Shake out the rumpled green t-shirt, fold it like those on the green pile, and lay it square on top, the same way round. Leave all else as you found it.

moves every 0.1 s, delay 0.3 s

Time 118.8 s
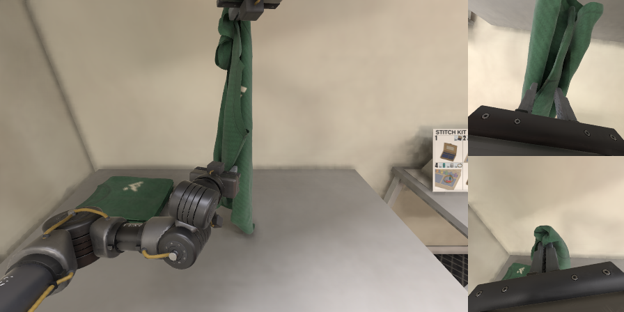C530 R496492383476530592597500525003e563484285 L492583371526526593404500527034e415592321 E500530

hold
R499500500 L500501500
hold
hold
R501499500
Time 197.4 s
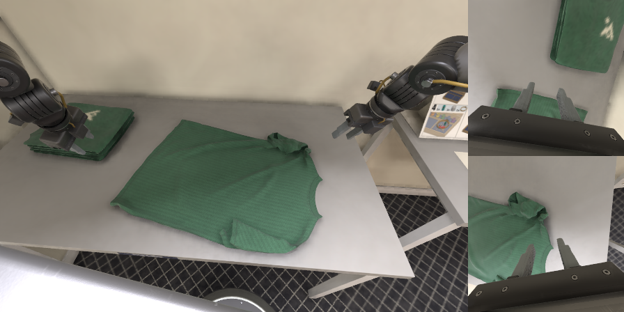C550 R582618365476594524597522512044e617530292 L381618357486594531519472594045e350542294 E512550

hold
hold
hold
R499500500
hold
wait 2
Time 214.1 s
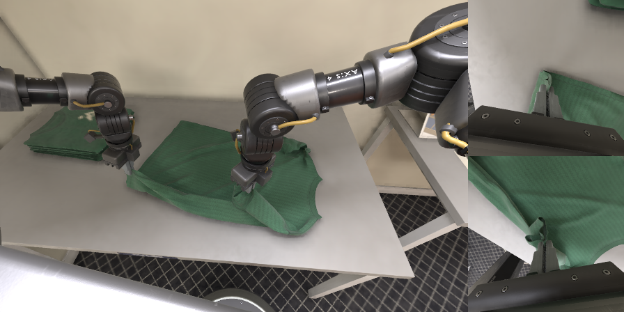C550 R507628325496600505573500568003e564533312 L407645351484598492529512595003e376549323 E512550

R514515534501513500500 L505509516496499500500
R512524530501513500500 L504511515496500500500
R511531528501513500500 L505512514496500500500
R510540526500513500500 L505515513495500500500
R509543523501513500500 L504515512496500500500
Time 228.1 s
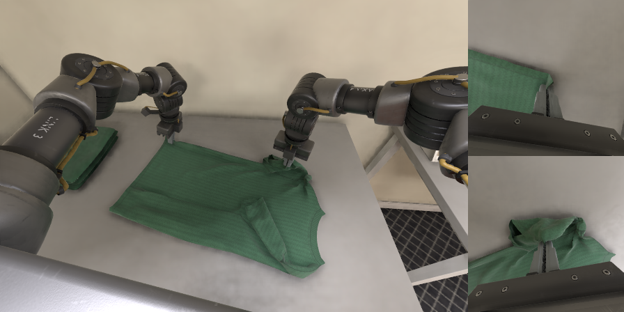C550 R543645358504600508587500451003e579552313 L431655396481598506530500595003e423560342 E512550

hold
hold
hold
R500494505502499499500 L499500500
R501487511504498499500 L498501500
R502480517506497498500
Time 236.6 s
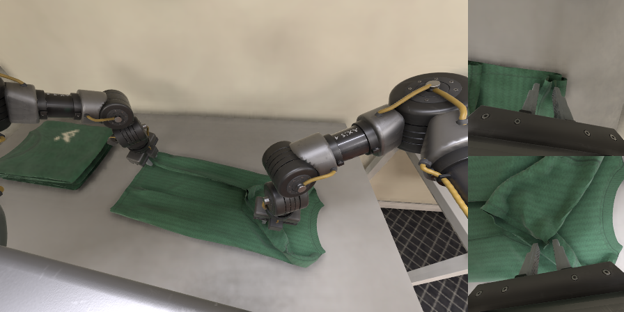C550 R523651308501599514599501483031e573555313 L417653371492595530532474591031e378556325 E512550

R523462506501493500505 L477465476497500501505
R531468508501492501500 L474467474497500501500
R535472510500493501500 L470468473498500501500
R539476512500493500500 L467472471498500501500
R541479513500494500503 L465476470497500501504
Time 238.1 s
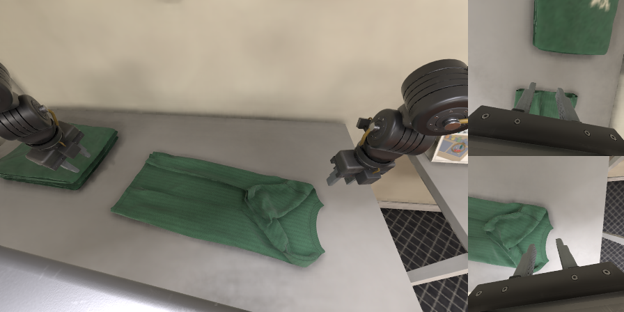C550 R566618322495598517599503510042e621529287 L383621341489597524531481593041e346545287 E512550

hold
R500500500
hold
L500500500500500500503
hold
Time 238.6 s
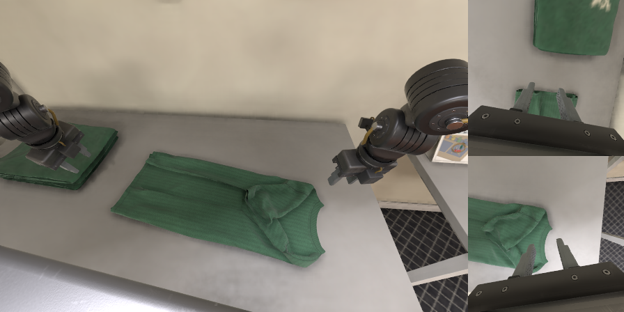C550 R566618322495598517599503510042e621529287 L384621341489597524531481593045e346545287 E512550

L500500500500500500496
L504500501500501500500
R501500502500502500500 L514501505500505501500
R501501503500503500500 L526501510499510502500
R501502505500505499500 L537501514498515502500
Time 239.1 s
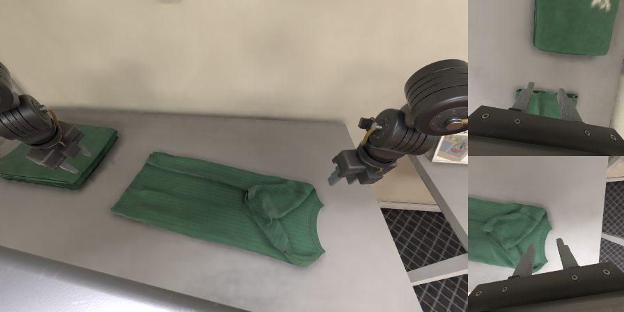C550 R566618322495598517599503510042e621529287 L384621341489597524532481593042e347545287 E512550

R502502506500505499500 L544500516498518502500
R502502506500506500500 L546501515498518502500
R501502505500506500500 L546501511498518502500e531483536
R501501505500506500500 L547501508498519501500e532484533
R500501505500506500500 L546500505498519501500
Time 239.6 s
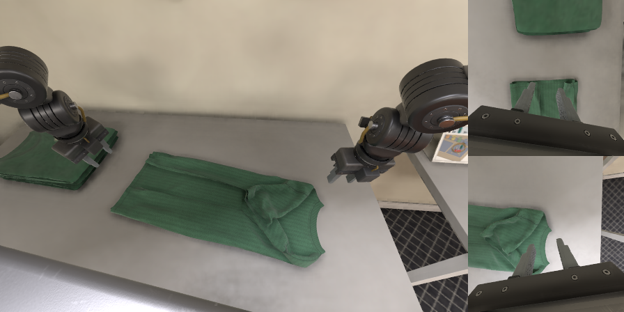C550 R567619324497599517600502502042e620529288 L401621347491597523554485583042e357537303 E512550

R500501505500506500500 L546500504498518502500
R500501505500506499500 L547500502499518502500
R501501505501506499500 L548500502499518502500
R501501505501505500500 L546501500498518501500e538493524
R501502505500505500500 L547501498498518501500e540490522
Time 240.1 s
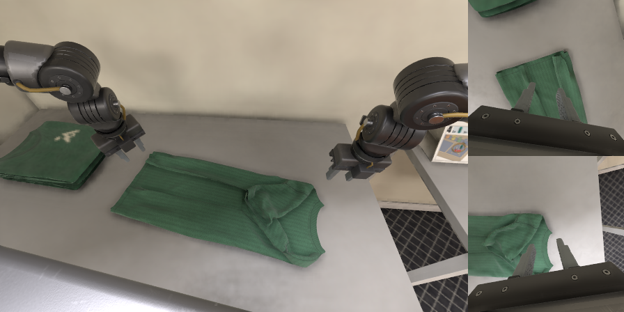C550 R567620327500599517600502491042e618530290 L425621350495597522578490562042e375530319 E512550

R501502505500506500500 L547500495499518502500e541492521
R500502505500506500500 L549500494499517501500e544496520
R500501505500506500500 L550501492499516501500e544496518
R500501505500506500500 L550501490499515501500
R500501505500506499500 L549501486499515501500
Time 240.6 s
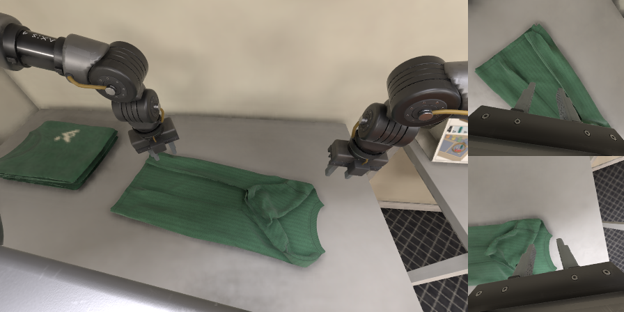C550 R567620330501598518598502482042e617530292 L446622349498598521592493538042e391527329 E512550

R500501505500505499500 L549501483499516501500
R500501505500505500500 L547502481499515501500
R501501505500506500500 L548501480499515501500
R501501505500506500500 L548500478499515500500e548496503
R502502505500506500500 L546499476499514500500
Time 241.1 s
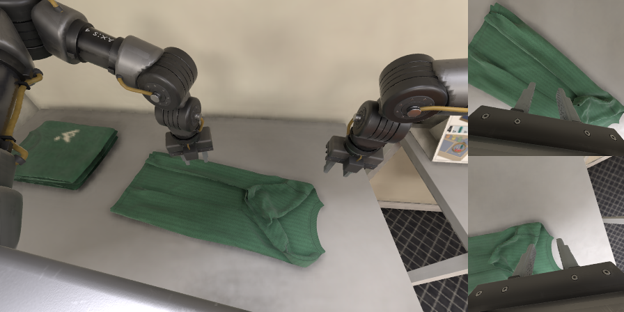C550 R567621332504598517596501473042e614530294 L470622343502598519599496513042e414526336 E512550

R501502505500506500500 L545499475500514501500
R501502505500506499500 L544500473499514501500
R500501505500505499500 L544501472499514501500
R500501505500506500500 L544501469499513500500
R500501505500506500500 L542501468500513501500e549499488
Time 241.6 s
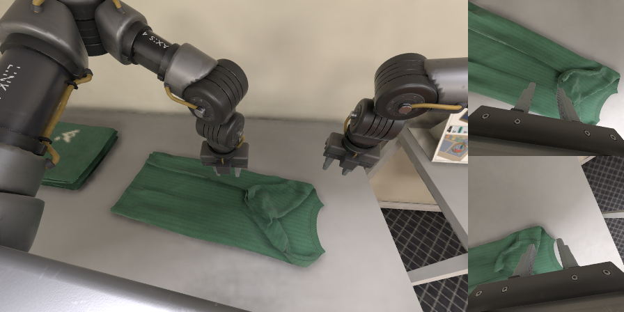C550 R568622335506599516593501462042e612532295 L496623330504598517599498485042e443525337 E512550

R501501505500506500500e494496503 L541501467499513501500e546498486
R501501505500506500500e492493503 L540500467499513501500
R500501505500506500500e491492503 L539501466499512500500
R500501506500506499500e493495503 L539501466500512500500
R500501506501505499500e494498503 L538502465500512501500
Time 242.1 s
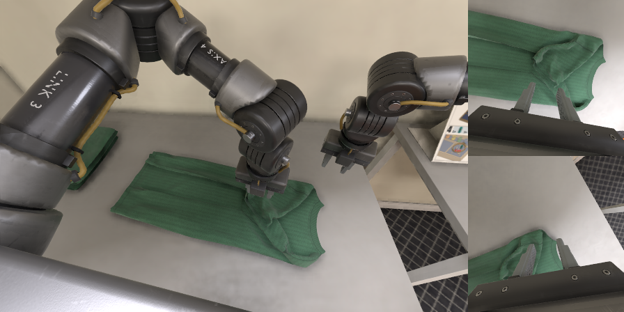C550 R568623338508599515588501453042e609531297 L516623314506599514593499464042e466525331 E512550

R501502505500505500500e495500503 L536501465499512501500
R501501504500505500500e497501502 L529501470499509500500
R500500503 L521499478499507500500
R499500501 L510499489
hold
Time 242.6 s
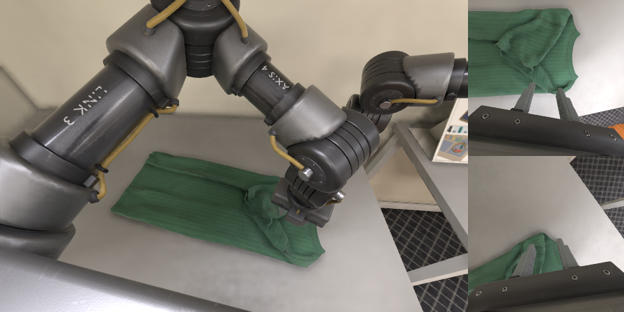C550 R569623340509598515584500445042e607529298 L533624299507599512585500447042e483526323 E512550

R500500500500501500500 L500500500
R500500500
hold
hold
hold
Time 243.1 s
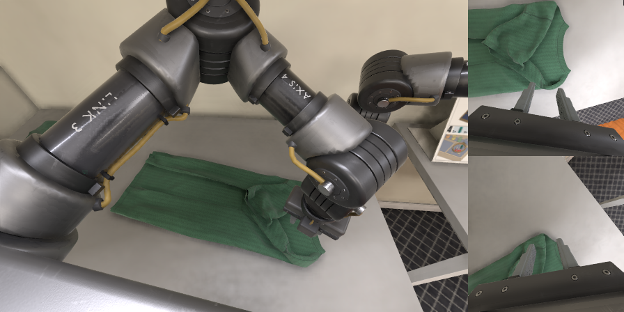C550 R569623341510598514582500443042e606530299 L537623294508599511583500444042e489526318 E512550

L499500500
R499499500 L499500501
L499500501
hold
hold
hold
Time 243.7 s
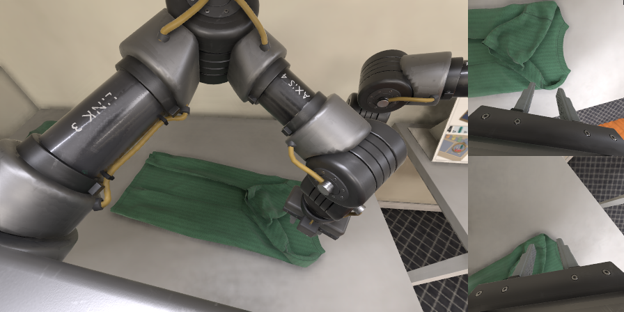C550 R568623341510598514582500443042e606530299 L537623295508599511583500444042e489526319 E512550

B500500497
B500500491
B500500483
B499500474
R501500499 L501500499 B499500465
R501500499 B499500457
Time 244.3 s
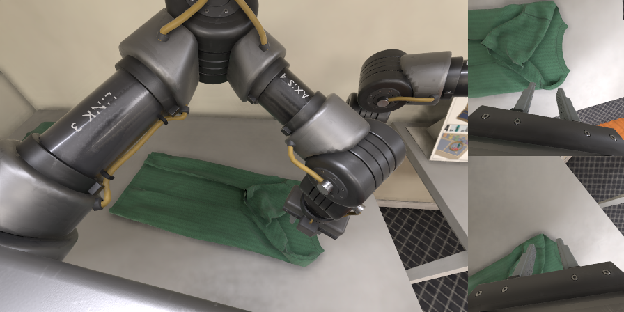C550 R569623341510598514582500443042e607530299 L537623294508599511583500444042e489526319 E512550

R501500499 B499500450
B498500443
R501500499 B498500437
B498500432
B498500426
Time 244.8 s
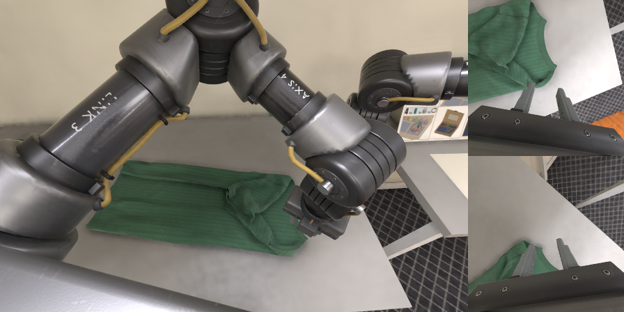C550 R569623341510598514582500443042e607530298 L537624294508599511583500444042e489526318 E512550

L501500499 B498500421
B498500418
R501499499 B498500417
B497500414
B497500412
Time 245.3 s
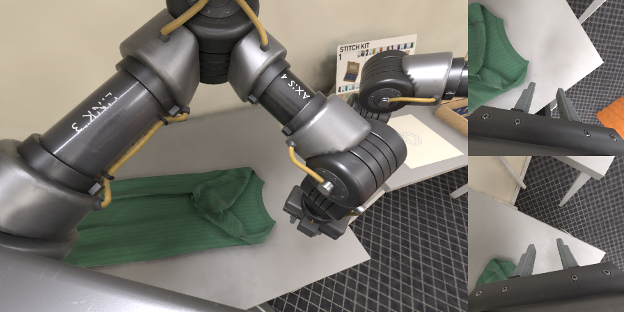C550 R569623340510598514582500443042e607530298 L537624294508599511583500444042e489526318 E512550

B498500412
B498500411
B498500413
B497500415
B498500418
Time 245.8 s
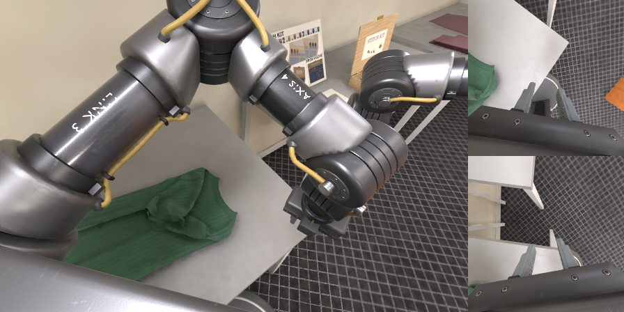C550 R569623340510598514582500443042e607530298 L537624294508599511583500444042e489526319 E512550

B498500423
R499500500 B498500428
B498500433
B498500438
L499499500 B498500445
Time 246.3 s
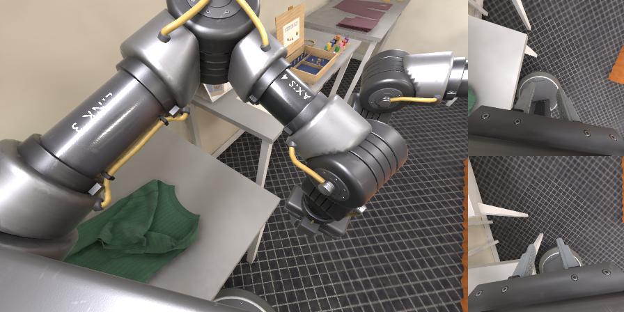C550 R569623340510598514582500443042e607530298 L537624294508599511583500444042e489526319 E512550

R499499500 B498500453
B499500460
B499500468
B499500476
R499500501 L499500501 B500500485
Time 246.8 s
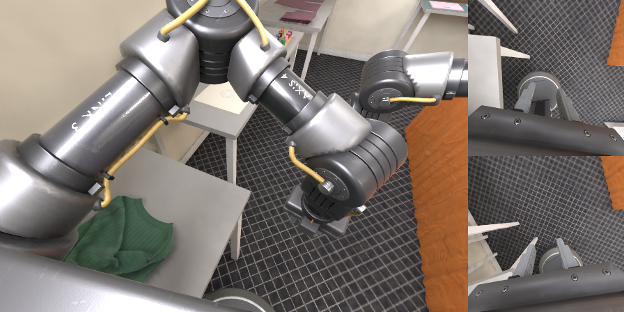C550 R569623341510598515582500443042e606530299 L537623294508599511583500444042e488526319 E512550

R498500501
B496500498
B488500500
B478500500
L499499496 B469500500
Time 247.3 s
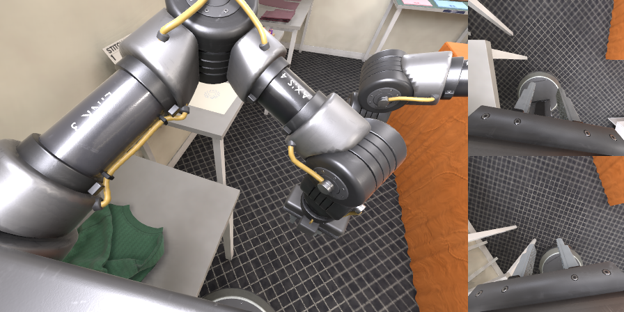C550 R568623341510598514582500443042e606530298 L537623294508599511583500444042e488526318 E512550

B460500500
B452500499
B446500499
B440500499
B435500500
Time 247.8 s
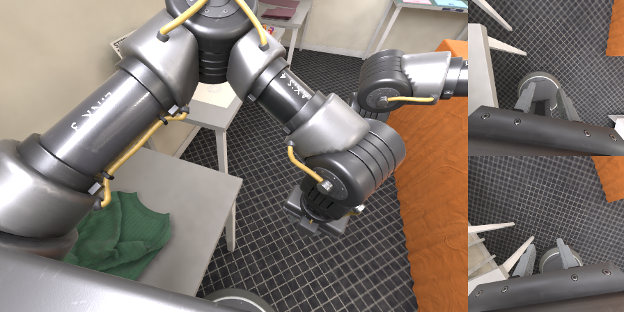C550 R568623341510598514582500443042e606530298 L537624294508599511583500444042e488526319 E512550

B430500500
B428500500
B426500500
B426500500
B427500500
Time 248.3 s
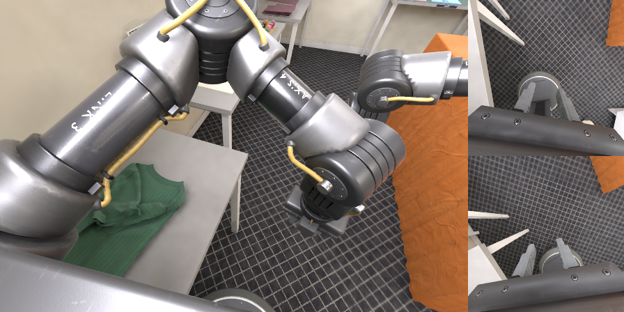C550 R568623341510598514582500443042e606530299 L537624294508599511583500444042e488526319 E512550

B430500500
B434500500
B439500500
B445500500
B453500500
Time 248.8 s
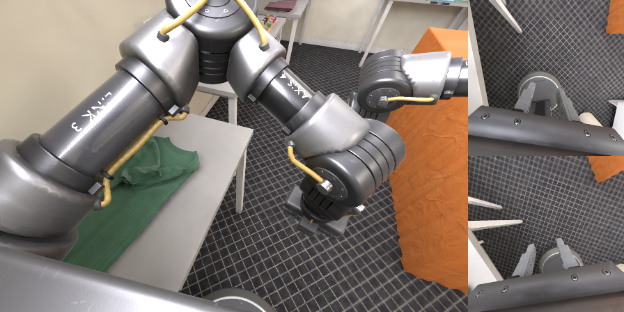C549 R568623341510598515582500443042e607530303 L537623295508599512583500444042e489526323 E512550

R500501501 B460500500
B468500500
B478500500
B488500500
B496500501
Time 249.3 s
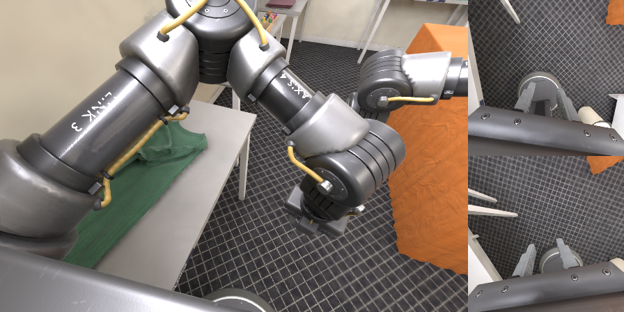C549 R568623341510598515582500443042e606530299 L537623295508599512583500444042e489526319 E512550

L500501502500500500500 B500500506
B501500513
B500500521
L499499500 B500500528
L499499500 B501500535
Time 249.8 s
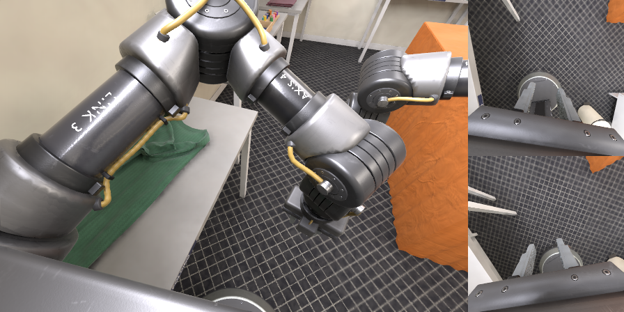C550 R568623341510598514582500443042e606530298 L537624294508599512583500444042e488526318 E512550

R499500501 B502500542
R499501502500499500500 B502500549
B501500554
B501500560
L498499499 B501500565
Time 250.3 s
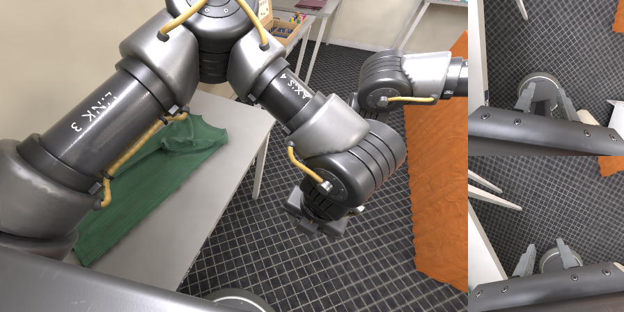C550 R568623341510598514583500444042e606530299 L537623295508599512583500444042e488526319 E512550

B502500569
B502500574
R499500501 B502500579
B502500582
L499500499 B502500585
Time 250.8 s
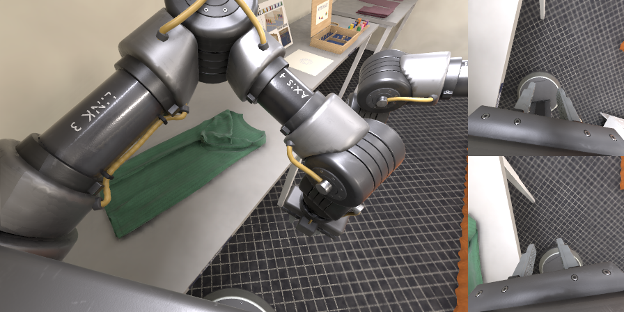C550 R568623341510598515583500444042e608530296 L537623295508599512583500444042e491526319 E512550

B502500587
B502500588
B502500589
B502500590
B502500589
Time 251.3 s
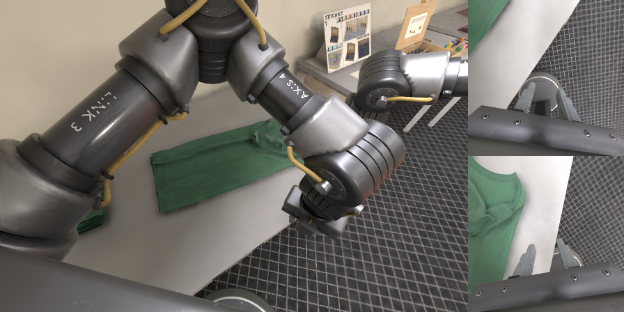C550 R568623341510598515583500444042e608530295 L537624295508599512583500444042e492526319 E512550

B502500588
B502500586
B502500584
B502500583
B502500579
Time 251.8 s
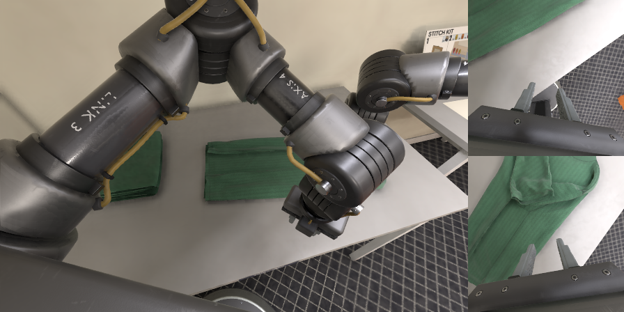C550 R568623341510598514583500444042e608530295 L537624295508599512583500444042e492526319 E512550

B502500575
B502500570
B502500565
B501500560
R501500499 B501500555
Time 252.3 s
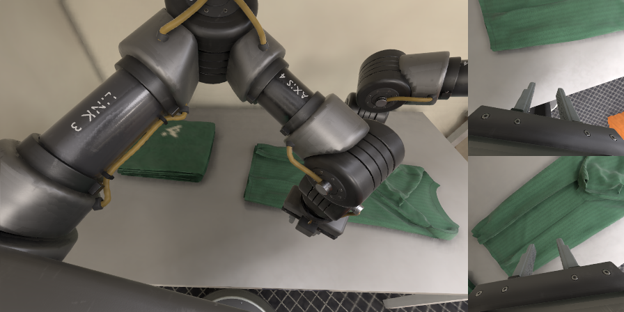C550 R568623341510598514583500444042e606530299 L537624295508599512583500444042e489526319 E512550

B501500549
B501500541
B501500535
R501499499 L501500499 B501500527
B501500520
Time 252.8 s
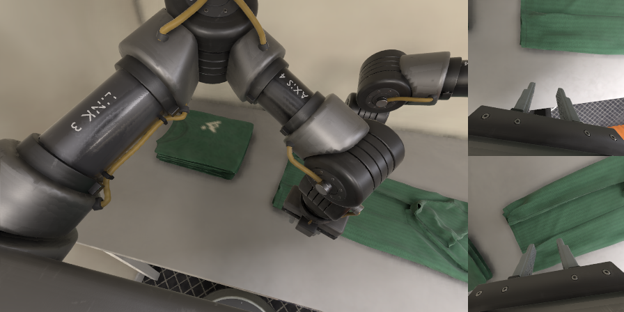C550 R568623341510598515583500444042e606530299 L537624295508599512583500444042e489526319 E512550

B500500513
R501500499 B501500506
B509500501
L501500500 B523500499
B538500500
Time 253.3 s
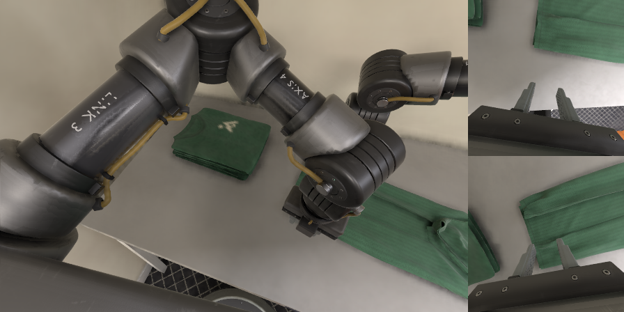C550 R568623341510598515583500444042e606530299 L537624294508599512583500444042e489526319 E512550

B546500501
B545500500
B535500500
B518500500
hold
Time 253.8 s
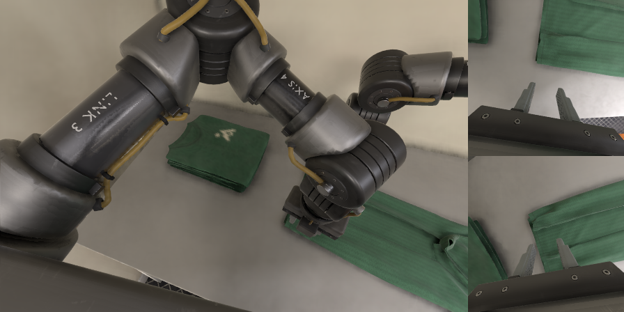C550 R568624340510598514583500444042e606530297 L537624294508599511583500444042e488526317 E512550

hold
hold
hold
hold
hold
